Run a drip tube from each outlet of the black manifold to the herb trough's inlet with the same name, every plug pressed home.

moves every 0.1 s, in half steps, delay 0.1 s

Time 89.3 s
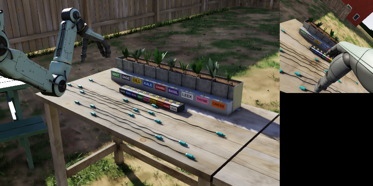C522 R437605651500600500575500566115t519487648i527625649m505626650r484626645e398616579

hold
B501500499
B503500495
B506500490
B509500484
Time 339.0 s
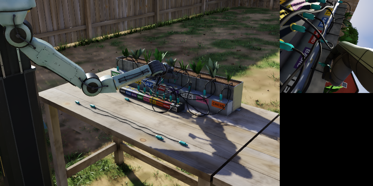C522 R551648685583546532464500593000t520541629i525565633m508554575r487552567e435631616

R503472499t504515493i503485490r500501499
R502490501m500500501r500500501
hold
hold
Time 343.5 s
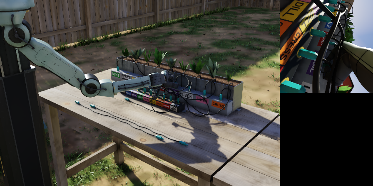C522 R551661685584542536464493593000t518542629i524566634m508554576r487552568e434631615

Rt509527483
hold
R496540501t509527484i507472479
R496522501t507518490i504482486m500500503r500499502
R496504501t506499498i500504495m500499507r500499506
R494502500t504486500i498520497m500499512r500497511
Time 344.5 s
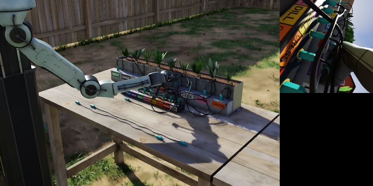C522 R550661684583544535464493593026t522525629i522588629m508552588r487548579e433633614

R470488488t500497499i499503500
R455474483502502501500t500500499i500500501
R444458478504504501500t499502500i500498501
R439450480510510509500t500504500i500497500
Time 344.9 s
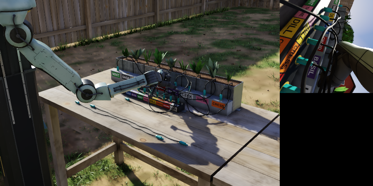C522 R543658682583544535465492593034t523520628i521594630m508552590r487549580e426639612

R438446484517520520500t499504500i500496500
R440452489523526526500i500496500
R447464496526528531500t499502500
R451474497529528534500i500498500
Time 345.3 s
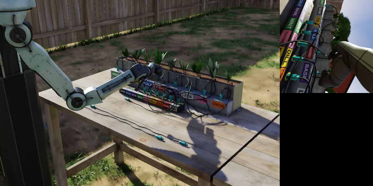C522 R529647678581551529480478595027t522524628i522589630m508552590r487549580e414648610

R453480497530528537500
R451488497531528539500
R447494496533526542500
R447500496532524544500
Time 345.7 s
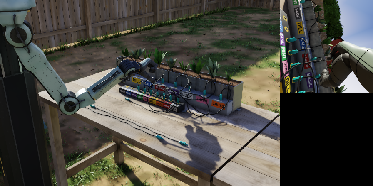C522 R518643677569567526510455589025t522526628i522587630m508552590r487549580e405652609

R447506496531524548500
R447514494532524550500
R446522493532524552500
R446530493527526555500
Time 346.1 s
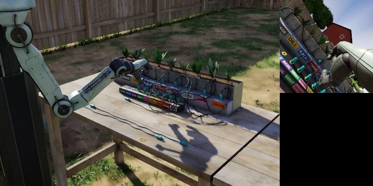C522 R505645676548581533544445571025t522526628i522587630m508552590r487549580e397656607

R447538494523528558500
R447546496523530560500
R447554496520532561500
R447562494515534564500
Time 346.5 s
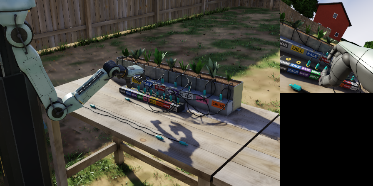C522 R491654675518588543579460547025t522526628i522587630m508552590r487549580e389658605

R454568498509532556500
R463570505505526544500
R477556507503516528500
R489538507500506513500
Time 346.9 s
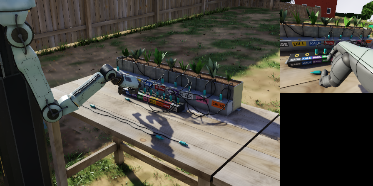C522 R480669675493586550597494524025t522526628i522587630m508552590r487549580e384659604

R498518506499502504500
hold
R500500500
hold
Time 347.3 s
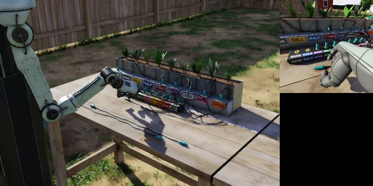C522 R478674676489586551598500520025t522526628i522587630m508552590r487549580e383660604

R500502500t501501500i500499500
R502522520501504498500t501504500i501496500
R504548541500508500500t500505500i500495500
R499550537500508500500i501495500
R493536521i501495500
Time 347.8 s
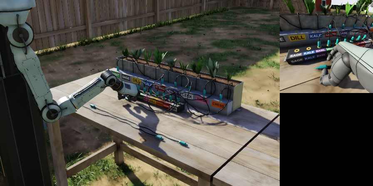C522 R479681681491586551599501517019t522529628i523583630m508552590r487549580e382660605

R493520508t500502500i500495500
R495510503500502500500t500502500i500496500
Rt500503500i500496500
R497510503t500503500i500496500
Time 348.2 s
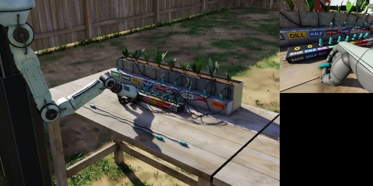C522 R478684683493586551599499515013t522532628i523577630m508552590r486549580e381660605

Rt500503500i500496500
Rt500504500i500495500
Ri500495500
R497506501t500503500i501495500
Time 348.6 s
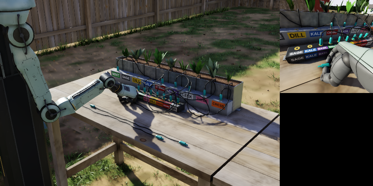C522 R478684683493586550599499515007t522536629i524572630m508552590r487549580e381660605

Rt500501500i500501500
R497504503t501502499i501497499m500500499r500500499
Rt501507497i501492496m500500496r500500496
Rt501511495i502488494
